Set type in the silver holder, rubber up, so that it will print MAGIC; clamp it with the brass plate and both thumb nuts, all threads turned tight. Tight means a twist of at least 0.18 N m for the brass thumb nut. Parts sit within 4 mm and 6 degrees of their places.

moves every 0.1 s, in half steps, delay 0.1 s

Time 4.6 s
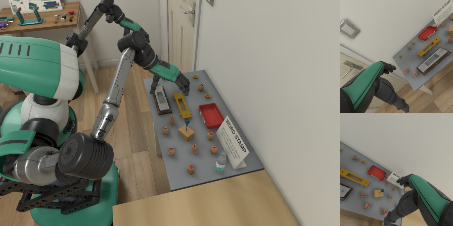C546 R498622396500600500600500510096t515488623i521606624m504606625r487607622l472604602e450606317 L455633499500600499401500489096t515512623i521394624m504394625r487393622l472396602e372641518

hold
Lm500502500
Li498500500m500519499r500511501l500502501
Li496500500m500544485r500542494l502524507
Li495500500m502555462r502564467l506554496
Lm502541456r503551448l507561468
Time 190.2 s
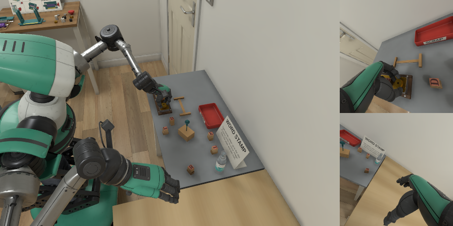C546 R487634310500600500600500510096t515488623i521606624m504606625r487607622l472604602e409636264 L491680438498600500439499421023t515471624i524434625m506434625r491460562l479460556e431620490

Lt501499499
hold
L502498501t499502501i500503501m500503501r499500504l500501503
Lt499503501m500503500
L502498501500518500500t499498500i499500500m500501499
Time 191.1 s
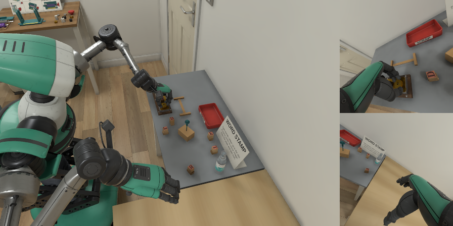C546 R487634310500600500600500510096t515488623i521606624m504606625r487607622l472604602e409636264 L491680438498600501411499454018t517470624i523437625m506437625r490460564l479461557e422622500

L499498502497610501500i499509497m500510496r500500497e430530556
L499498502496608499500t499481494i499508497l500500498
L500498500496602499500t498483495i499507498r500500497l500500498
L500496500496582499500t499489497i499504499m500506498r500500499l500500499
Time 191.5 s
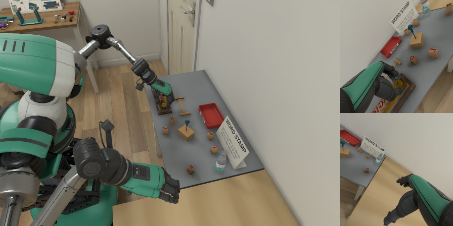C546 R487634310500600500600500510096t515488623i521606624m504606625r487607622l472604602e409636264 L491680438498600502405497532018t517470624i524438624m506437625r490460561l479461554e410628509

L500496500496544499500t500498500i500501500m500501500r500500501l500500501
L502498501498498499500t501500500i500499500m500499500e495494502
L500498500500452500500t500501500i500498500m500498500e504484495
L498498499502418501500
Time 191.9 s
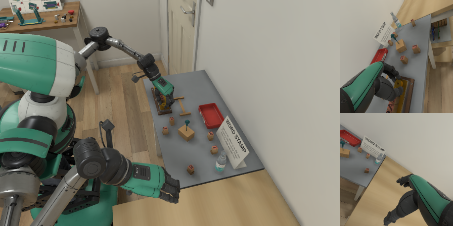C546 R487634310500600500600500510096t515488623i521606624m504606625r487607622l472604602e409636264 L491680438498600501413498549021t517472625i524436625m506436625r490460561l478461555e410628509

L500500500502398501500
L502500501503388499500
L500500500503386497500
L500498500503390497500e576474431
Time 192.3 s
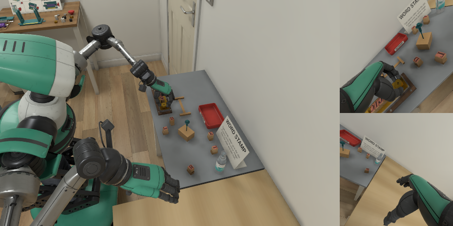C546 R487634310500600500600500510096t515488623i521606624m504606625r487607622l472604602e409636264 L491680438498600500403498477023t517472624i524435625m505434625r490460561l478461555e420624502

L501498498504396499500t500500499
L500498500504416501500t498499500i500499500m501500500r500500505l500500505
L498500499502456501500t499489498i499503500m501504499r500499504l501500504
L498500499502502501500t500478494i499509498m500509497r500499500l501500501
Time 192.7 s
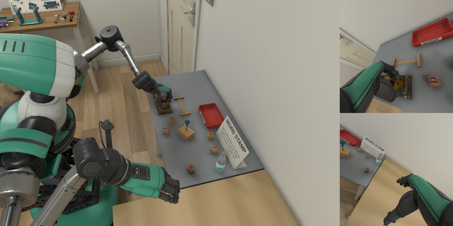C546 R487634310500600500600500510096t515488623i521606624m504606625r487607622l472604602e409636264 L491680438499600500438499421023t516473624i524435625m506435625r490460564l478461558e431622491

L499500502499548502500t503469488i498514496m499513494r500500497l501500497e471496530
L499500502499582502500t503473490i498512496m499512495r500500497
L499500502498602499500t502476491r500500497l501500498
L499500502497610501500t500479493i498510497m500510497r500500497l500499498e427528564
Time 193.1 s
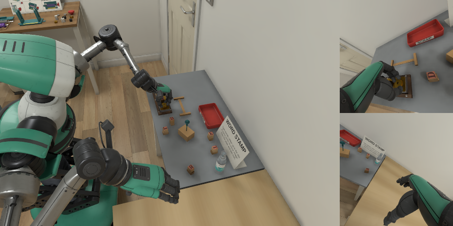C546 R487634310500600500600500510096t515488623i521606624m504606625r487607622l472604602e409636264 L491680438498600501412499452017t517468624i523436625m505437624r490460562l479461556e422623500

L500500500497612501500t500481493i499509497m501508497l500500498
L498500499498608499500t499484495i499507498m501506498r500499497l500500498
L498500499496602499500t499486496i500506498m501505498l500499498e462522525
L500498500496586499500t499491498i499504499m500504499r500500499l500499499
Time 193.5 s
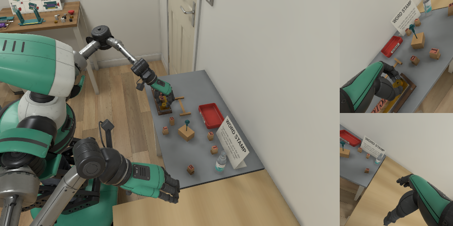C546 R487634310500600500600500510096t515488623i521606624m504606625r487607622l472604602e409636264 L491680438498600502405497530018t516469624i523436625m506436625r490459559l479460553e410629509

L500498500496548499500t501498500i500501500m500502500r500501501l500500501
L500500500498504499500t501500500i500499500m499500500
L500500500500456500500t501501500i500499500m500499500
L499500497502420501500t500501500i500498500m500498500
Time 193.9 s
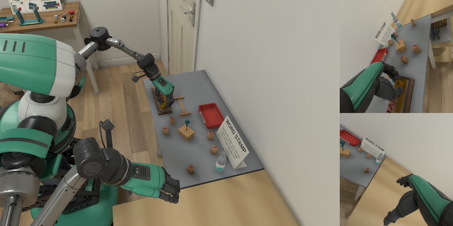C546 R487634310500600500600500510096t515488623i521606624m504606625r487607622l472604602e409636264 L491680438498600501414498551021t516471625i524435625m506436625r491460559l479460554e410629509

L500500500503402499500e534472476
L500500500503394499500t500501499i500498500m500499499
L500498500503388499500i499500500
L502498501504388499500i500501500m500500499e578470432
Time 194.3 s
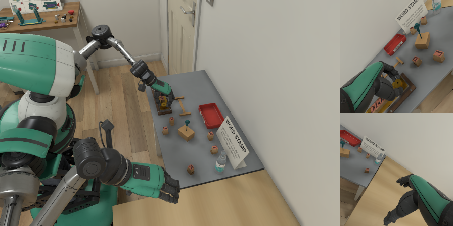C546 R487634310500600500600500510096t515488623i521606624m504606625r487607622l472604602e409636264 L491680438497600500402497481024t516472624i524433625m506433625r491460559l479460554e419624502

L502498501504394499500m500501500
L500496500504410499500t499498501i500502500m500502501r500500507l500501506
L500496500504448499500t499497501i500503500m500503501
L500498500503492499500t499499500i500501500m500501500e509494486
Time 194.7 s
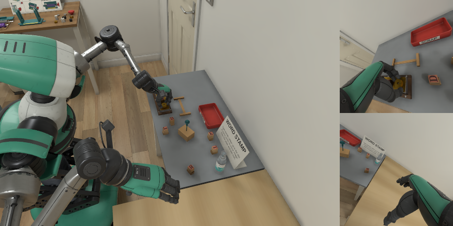C546 R487634310500600500600500510096t515488623i521606624m504606625r487607622l472604602e410636264 L491680438498600500437499422023t516472624i524435625m506434625r491461563l478461557e431621491

L499500502500540500500t501489497i499506499m500505498r499499500l501499500
L499500502499576502500t502479493i499510497m500509496r500500497l501500497
L497500501497598501500t502477492i499511496m500510496l501500497e433514566
L498498499498610499500t501479493i499512497r500500497l501500497
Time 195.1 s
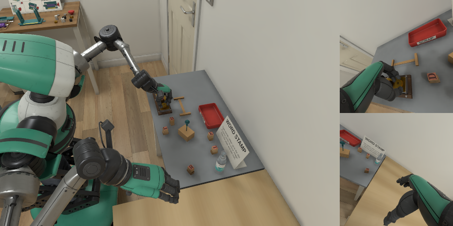C546 R487634310500600500600500510096t515488623i521606624m504606625r487607622l472604602e409636264 L491680438497600501414498449018t516470624i524437625m506437624r490460564l479461558e423623499

L498498499498612499500t500480493i498510497m500508497r500500497l501500497
L500498500497610501500t500482494r500500497
L500498500496604501500t501484495i498509497m500507498r500500497l500500498e456520529
L500498500496592499500t501489497i499506498m500505498
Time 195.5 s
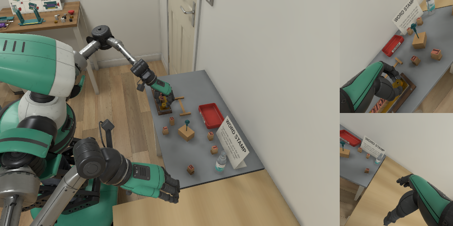C546 R487634310500600500600500510096t515488623i521606624m504606625r487607622l472604602e409636264 L491680438497600502404496527018t515469624i524437625m506437624r491460560l480461554e411628509

L500498500496556499500t500496499i500502500m500502500r500500501l500500501
L500498500498512499500t500500499i500499500m500499500
L498498499500464500500t500501500i500498500
L498500499500426500500t500501500i500498500m500498500
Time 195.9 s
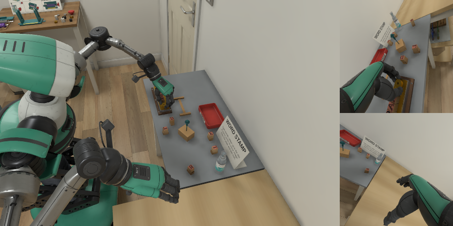C546 R487634310500600500600500510096t515488623i521606624m504606625r487607622l472604602e409636264 L491680438498600501415497552021t515471624i524436626m506435625r491461561l479461555e410629509

L500500500501404498500i500498500e529472478
L502498501503394499500m500499499
L502498501503390499500
L501498498504388499500t500501500i500499500r500500502l500500501
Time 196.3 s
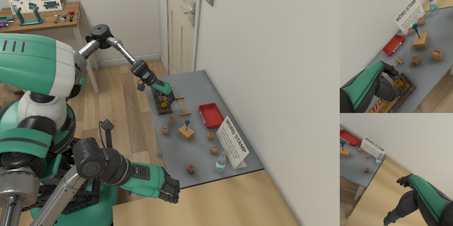C546 R487634310500600500600500510096t515488623i521606624m504606625r487607622l472604602e409636264 L491680438497600500401497485024t515472624i524434625m506434624r491460561l479461555e418624503

L500498500504392499500m500500501e575474429
L500498500504404499500t500498500i500503500r499499505l500500504
L500500500504440499500t500496500i500504500m500503501
L500500500502482501500t500498500i500501500m500501500
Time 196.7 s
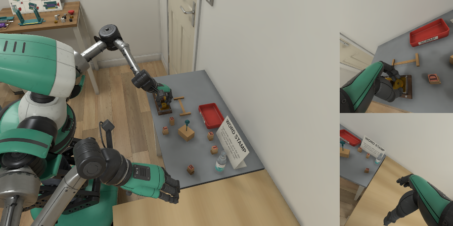C546 R487634310500600500600500510096t515488623i521606624m504606625r487607622l472604602e410636264 L491680438498600500436499423024t515473624i524434626m506433625r490460564l479461558e431621491

L500500500500530500500t501490497i499504498m500504498r500500499l500500499
L499500502500570500500t502482494i498508497m500507497r500500497l500500497e457504546
L497498501499596502500t502480493i499509497m500508497l501500497
L497498501497608501500t501476491i499511497m500510496r500500497l501499497e426524568
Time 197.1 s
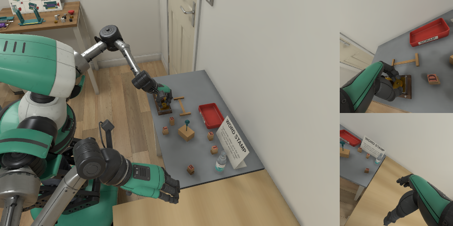C546 R487634310500600500600500510096t515488623i521606624m504606625r487607622l472604602e410636264 L491680438498600501416499445019t517470624i523436625m506436624r490460564l478461557e424622499

L500498500497612501500r500500497
L500498500496610499500t500476491i498512496m500511496l500499498e435526548
L500498500496606499500t500477492m499510496r500500497l500500498
L500496500496598499500t500481494i498509497m499508497l500500498
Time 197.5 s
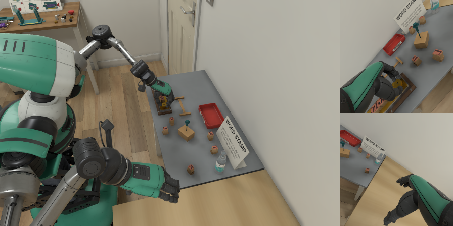C546 R487634310500600500600500510096t515488623i521606624m504606625r487607622l472604602e409636264 L491680438497600502403497522018t516469624i524437625m506436624r490460561l479460554e411628508

L500496500496564499500t500492498i499504499m500504499r500500499l501500500
Lt501500500i500499500m501500500r500500502l500500501
L501498498500474500500t500501500m501499500r500500502
L499498497500432500500t500501500i500498500m500498500l500500501
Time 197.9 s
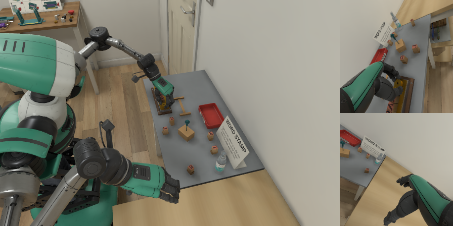C546 R487634310500600500600500510096t515488623i521606624m504606625r487607622l472604602e409636264 L491680438498600501416498554020t517471624i524436625m506436625r490460560l479460554e410629509

L498498499503404499500t500500499
L500500500503392499500
L502500501503386499500e565470452
L502500501503386499500
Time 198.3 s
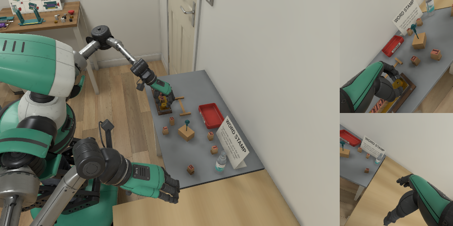C546 R487634310500600500600500510096t515488623i521606624m504606625r487607622l472604602e409636264 L491680438498600500401498488023t517471623i524434625m506433625r490460561l478460555e418625503

L500498500504392499500e575474430
L500498500504402499500m500501499
L500498500504434499500
hold
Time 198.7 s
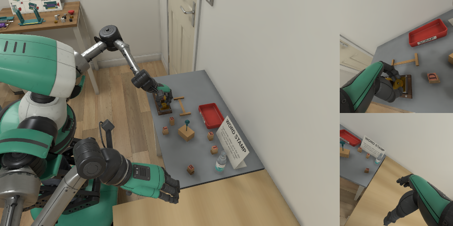C546 R487634310500600500600500510096t515488623i521606624m504606625r487607622l472604602e410637264 L491680438499600500435499424023t516472623i524434625m506434624r490460561l478460555e431622491

Lt500499500
hold
Lt499503501m500499501r500500505l500501505
Li500503501m500502502
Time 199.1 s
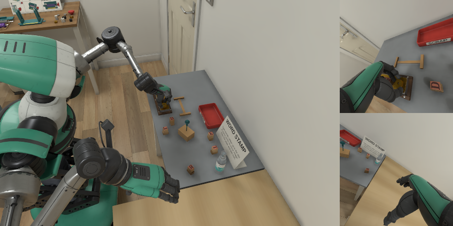C546 R487634310500600500600500510096t515488623i521606624m504606625r487607622l472604602e410637264 L491680438498600501440500420023t517472624i524434625m506435624r490460561l478460555e432622490

L500500500500502500500
L500500500500532500500t499497500i500501500m501500500
L500500500497568501500t500487497i499504498m500504498r500499498l501500499e457504546
L498498499497594501500t501478494i498508497m500508496r500500497l501500497
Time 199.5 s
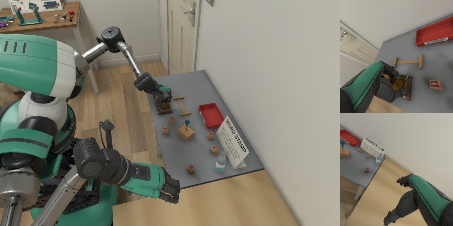C546 R487634310500600500600500510096t515488623i521606624m504606625r487607622l472604602e410636264 L491680438498600501427499431023t515473624i524436626m506435625r490460566l478461560e428622495

L498498499498606499500t502477493i498510497m499510496e426518568
L499498502498610499500t501478493i498511497m500511496r500500497l501500497
L499498502496610501500t500480493i499510497r500500497
L499498502496604501500t499482494i499509497m500509496l501500498
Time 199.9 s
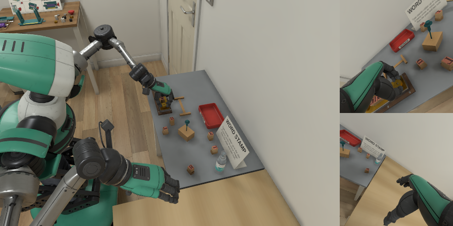C546 R487634310500600500600500510096t515488623i521606624m504606625r487607622l472604602e409636264 L491680438497600502400497501018t517469624i523437625m506436625r490460562l479461556e413627507

L499498502496598499500t498485495i499507498m500507497r500500498l500500498e470518519
L500498500496568499500t499493498i499503499m500503499r500500499l500500499
Lt501500500i499500500m500500501r500500501l500500501
L500498500500478500500t501501500i500499500m500499500
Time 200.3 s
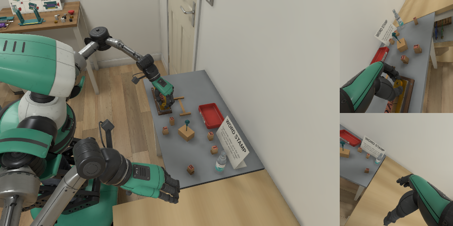C546 R487634310500600500600500510096t515488623i521606624m504606625r487607622l472604602e410636264 L491680438498600501417498556019t517470624i523437625m506436625r491460560l479461554e410630510

L500498500500436500500t500501500i500498500m500498500
L500500500502408501500t500501500i500498500
L500500500503396499500m500499500e541470472
L500498500503392499500
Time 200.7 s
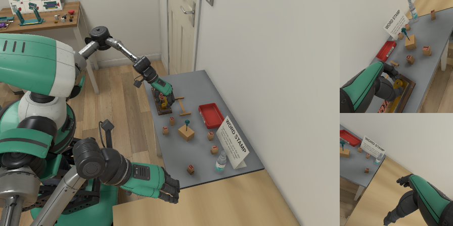C546 R487634310500600500600500510096t515488623i521606624m504606625r487607622l472604602e410636264 L491680438497600501401497510023t517472624i523434625m506433625r491460561l479461556e414626506

L500498500503388499500
L501498498504392499500e577474429
L501498498504400499500t498499500m500501500r500500503l500500502
L500498500504428499500r499500505l500500504
